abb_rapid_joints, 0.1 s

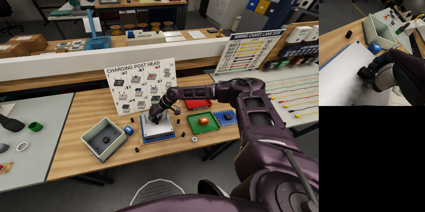R joints 79 40 -109 90 115 -38 -59, 466 -74 81, 0 0 -100, 0 100 0, 13, tips 13 25 104, 20 50 106, 5 50 106, -8 33 55, -18 32 50. Torso joints 726. Base. Head -13 52. Camera 125 -18 641, 61 -14 -78, -22 -98 0
MoveAbsJ [78.6,40.2,-108.8,90.2,114.7,-38.3,-58.7], vmax, fine, tool0;
g_MoveTo 12.8;
Set_thumb [12.9,25.1,104.3];
Set_index [20.3,50.4,105.7];
Set_middle [5.5,50.5,105.9];
Set_ring [-8.4,33.5,55.0];
Set_little [-18.3,32.5,49.8];
Set_torso [726.2];
Set_base [0.0,0.0,0.0];
Set_head [-12.7,51.5];

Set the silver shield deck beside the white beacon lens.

MoveAbsJ [78.6,40.3,-108.8,90.2,114.7,-38.3,-58.8], vmax, fine, tool0;
g_MoveTo 0.0;
Set_thumb [14.9,46.6,96.4];
Set_index [18.3,36.9,100.7];
Set_middle [4.8,40.4,100.4];
Set_ring [-8.4,34.0,52.5];
Set_little [-17.3,33.5,47.8];
Set_base [0.1,-0.1,0.0];
